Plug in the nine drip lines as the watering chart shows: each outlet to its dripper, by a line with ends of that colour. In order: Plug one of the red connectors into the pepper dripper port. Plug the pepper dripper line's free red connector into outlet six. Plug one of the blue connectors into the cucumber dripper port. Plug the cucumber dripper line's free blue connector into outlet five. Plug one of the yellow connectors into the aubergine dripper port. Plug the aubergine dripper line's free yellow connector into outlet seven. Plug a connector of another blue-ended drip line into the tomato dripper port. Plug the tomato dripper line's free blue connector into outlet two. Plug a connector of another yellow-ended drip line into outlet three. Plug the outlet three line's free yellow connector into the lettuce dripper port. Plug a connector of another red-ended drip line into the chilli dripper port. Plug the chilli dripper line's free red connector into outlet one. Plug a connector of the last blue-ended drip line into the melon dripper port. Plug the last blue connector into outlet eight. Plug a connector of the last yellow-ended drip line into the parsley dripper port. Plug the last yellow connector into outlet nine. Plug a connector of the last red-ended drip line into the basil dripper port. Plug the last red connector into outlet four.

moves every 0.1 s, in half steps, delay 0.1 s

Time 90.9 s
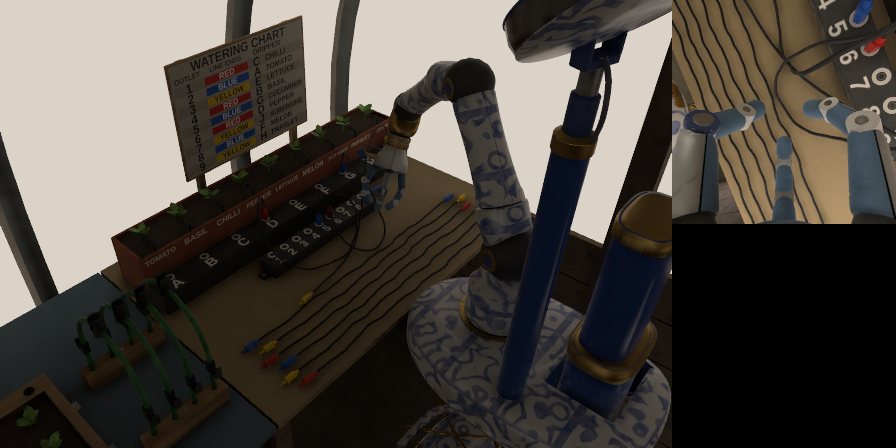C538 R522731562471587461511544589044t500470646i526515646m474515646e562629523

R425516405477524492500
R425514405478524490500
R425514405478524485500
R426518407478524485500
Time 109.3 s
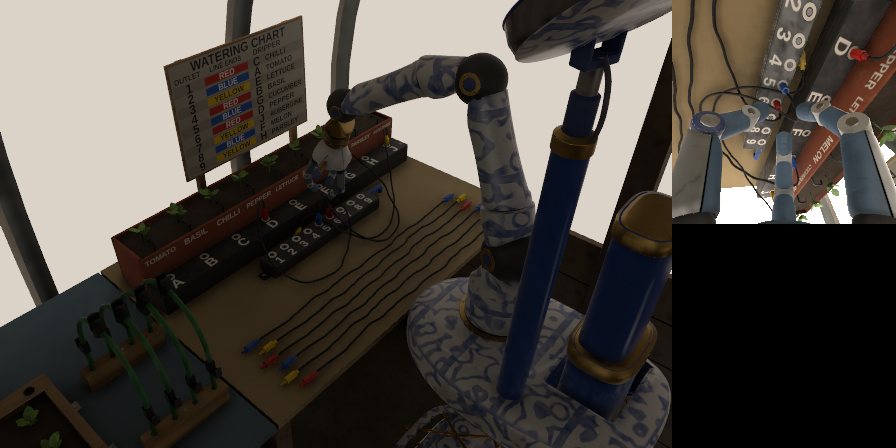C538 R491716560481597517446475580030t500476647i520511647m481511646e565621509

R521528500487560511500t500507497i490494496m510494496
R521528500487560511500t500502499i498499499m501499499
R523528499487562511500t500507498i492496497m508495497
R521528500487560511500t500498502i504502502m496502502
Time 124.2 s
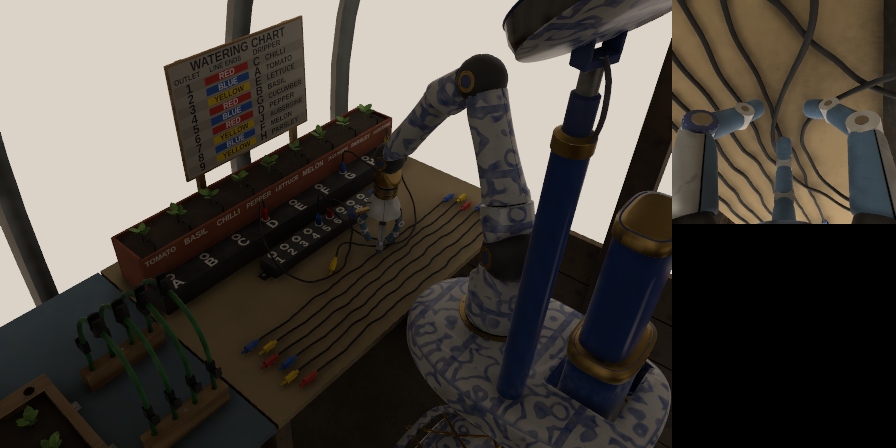C538 R524753554493600500505500600045t500469646i526515646m474515646e568627522

R500498500
R500492500
R500484500
R500472500
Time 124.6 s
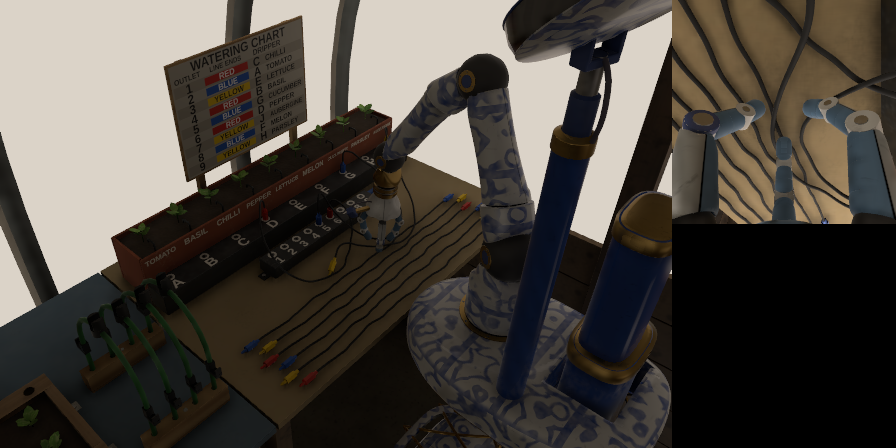C538 R524752554493600500505500600045t500470646i526515647m473515646e568627521

R498462499e519486483
R491454495495502502500e522486482
R483452493488502505500
R471460490480504507500
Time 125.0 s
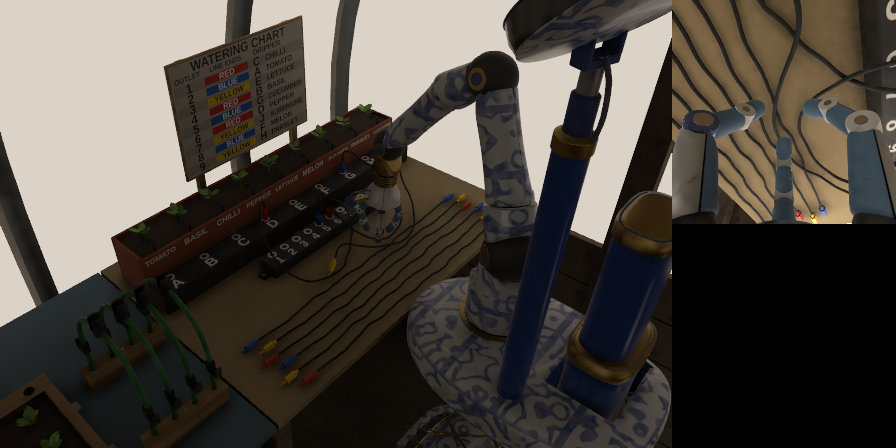C538 R523743553492600498506503600045t500470646i526515647m473515646e572624517

R458474485472506509500
R446488481464506512500
R441502478459506516500
R439514477456508517500
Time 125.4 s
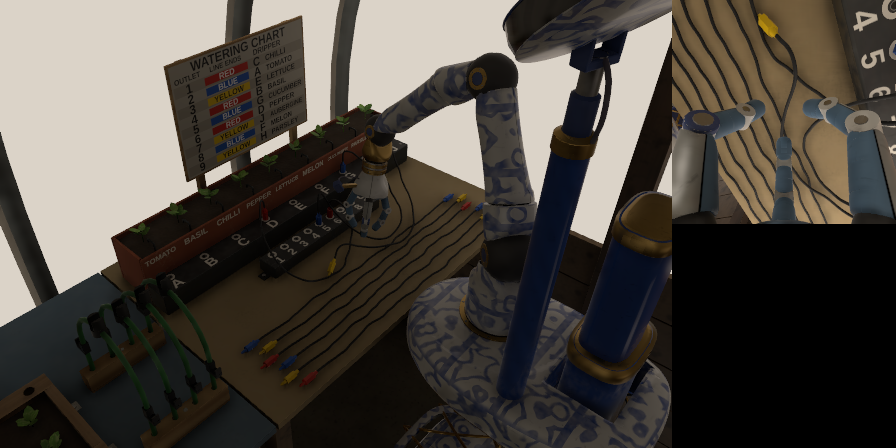C538 R513738549484596476509526596045t500470646i526515647m474515646e573627523

R444522477459508516500
R451526481464506514500
R462524485471506511500
R474518490480504507500
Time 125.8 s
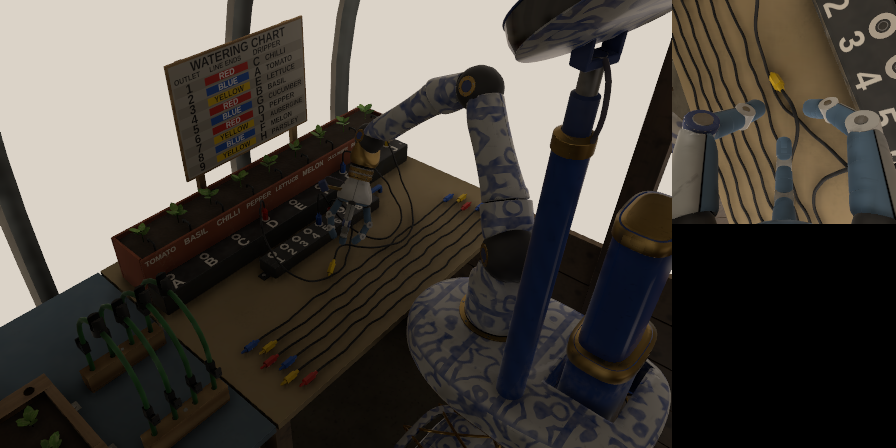C538 R501742544473582450509554584045t500470646i526515647m474515646e572640538

R483510493488502505500
R493504496
hold
hold
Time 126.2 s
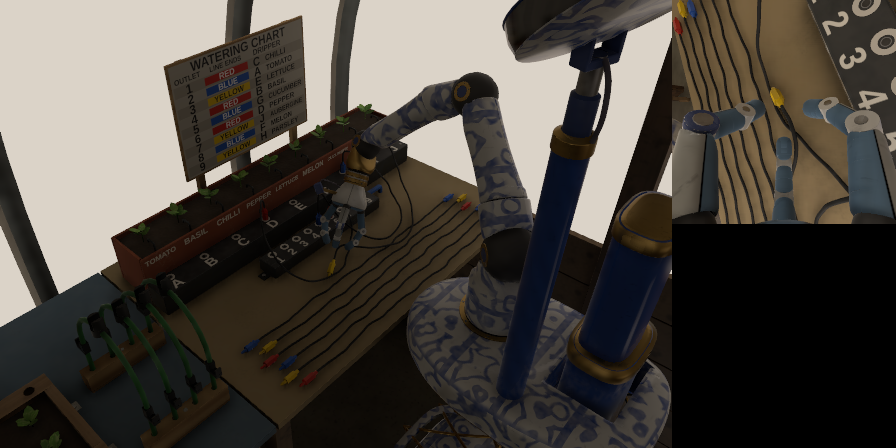C538 R497744542470577444509560579045t500470646i526515647m474515646e571646543

hold
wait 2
R499500497504502498500
R497498494511504493500
R495496488521504487500
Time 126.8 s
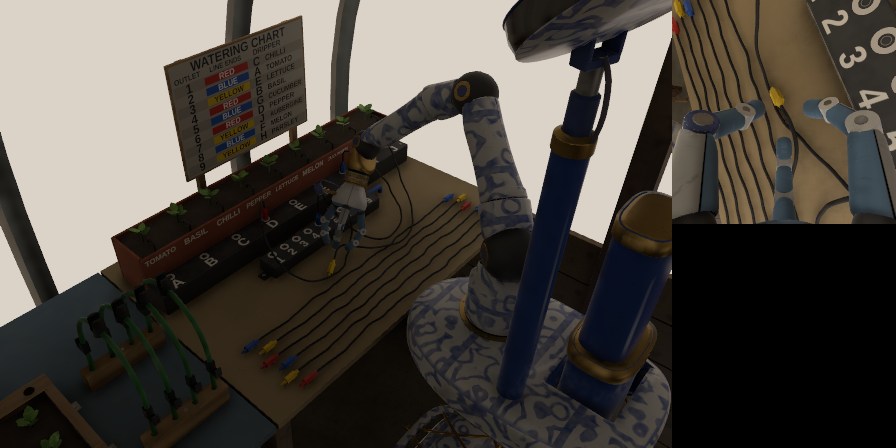C538 R497744542471579446511558580045t500470646i526515647m473515646e571645542

R494498483530506480500
R491498479535508474500e455448433
R489496475539508472500e449450423
R490496476538508473500
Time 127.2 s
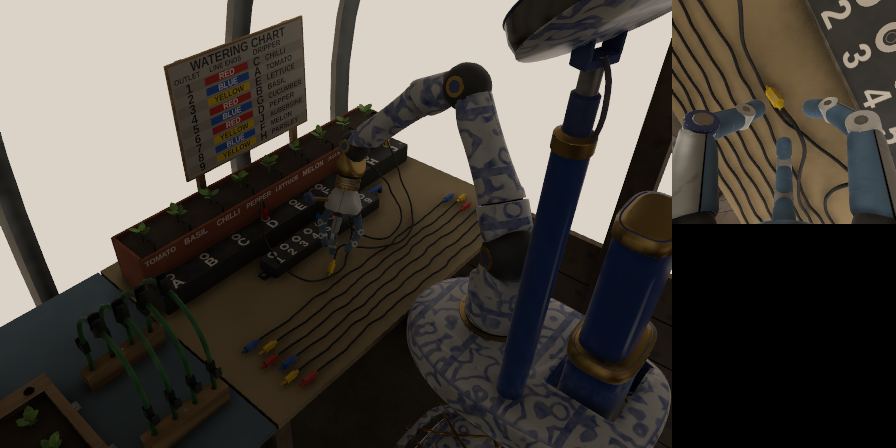C538 R496744539483593468523536591045t500470646i526515647m473515646e564635531

R492496482533508478500
R494498487525506484500
R496500491515502490500
R498498496507500495500
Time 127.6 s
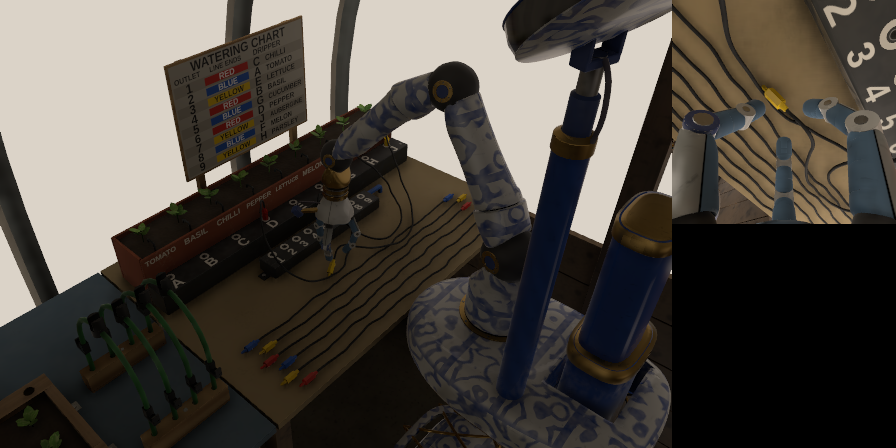C538 R495744535496599490531511594045t500470646i526515647m473515646e554628517

hold
R500500500
hold
hold
